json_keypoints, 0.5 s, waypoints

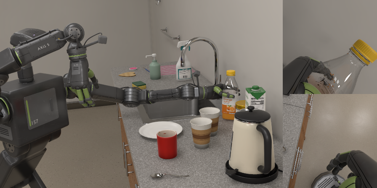R 473 -47 313, -9 55 -83, 31 -78 -55, 64, tips 15 7 124, 23 86 125, 6 86 125, -10 40 66, -22 39 59. L 664 690 131, 98 9 -17, 8 -100 -5, 47, tips 13 -13 124, 21 -77 125, 4 -73 130, -13 -80 122, -27 -86 110. Camera 1398 -938 696, -60 75 -29, 79 61 -7
{"right": {"points": [484.1, -113.1, 413.1, 460.1, -14.7, 336.3, 486.3, -79.8, 290.5], "thumb": [15.1, 7.3, 124.1], "index": [23.4, 86.2, 124.9], "middle": [6.3, 86.0, 125.3], "ring": [-9.9, 40.2, 65.9], "little": [-21.7, 39.5, 59.1]}, "left": {"points": [546.1, 679.2, 151.6, 666.5, 656.0, 129.2, 661.2, 723.1, 132.8], "thumb": [13.1, -13.0, 123.7], "index": [20.7, -77.2, 124.5], "middle": [3.7, -73.5, 129.7], "ring": [-12.7, -79.6, 121.6], "little": [-27.3, -85.7, 110.0]}}

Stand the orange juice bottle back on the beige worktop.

{"right": {"points": [483.7, -113.3, 413.3, 459.6, -14.9, 336.5, 485.9, -80.2, 290.6], "thumb": [15.3, 7.0, 124.1], "index": [23.3, 86.1, 125.0], "middle": [6.3, 86.2, 125.3], "ring": [-9.9, 40.1, 65.5], "little": [-21.7, 39.7, 59.1]}, "left": {"points": [546.3, 679.0, 149.0, 666.0, 663.1, 126.8, 661.9, 715.5, 129.5], "thumb": [20.0, -66.9, 102.7], "index": [19.8, -52.3, 118.7], "middle": [4.9, -42.8, 117.3], "ring": [-12.4, -72.4, 120.0], "little": [-27.3, -85.5, 110.1]}}
